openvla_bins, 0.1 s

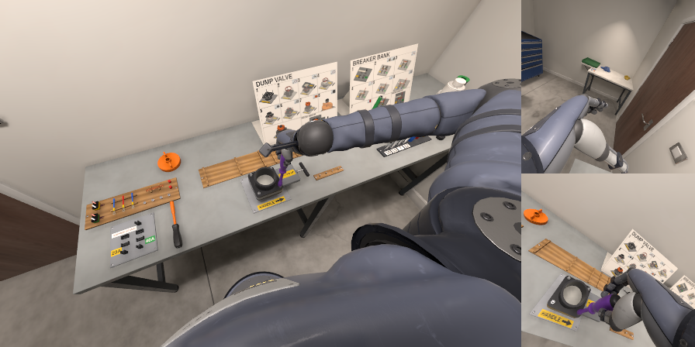R 73 -47 624, 1 55 84, -27 -80 53, 20, tips 14 28 124, 24 60 125, 5 66 124, -11 43 56, -22 42 51. L -506 -2 180, -65 -15 74, 63 -65 42, 96, tips 15 12 123, 21 -106 124, 4 -106 125, -13 -107 122, -28 -104 102. Base. Head -22 57. Camera 1614, 0 -54 -84

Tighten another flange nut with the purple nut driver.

128 127 128 128 150 162 14 128 128 128 128 128 128 128 128 128 128 128 128 128 128 128 128 128 128 128 128 128 255 128 128 128 128 128 128 128 128 128 128 128 128 128 128 128 128 128 128 128 128
